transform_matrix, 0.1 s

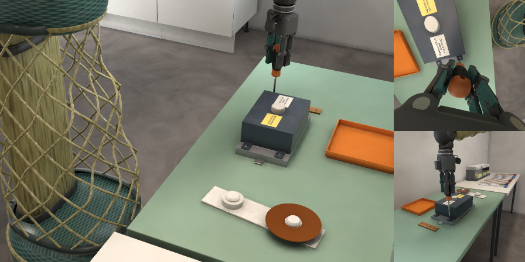R 738 95 1012, 1 0 -100, -86 50 -1, 31. Camera 1088 -1362 1701, -32 78 -54, 92 40 3
matrix: -0.505 -0.863 0.009 0.738 -0.863 0.505 -0.001 0.095 -0.004 -0.008 -1.000 1.012; gripper: 0.031

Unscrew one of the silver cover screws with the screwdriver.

matrix: -0.822 -0.570 0.004 0.738 -0.570 0.822 0.000 0.095 -0.003 -0.003 -1.000 1.012; gripper: 0.021
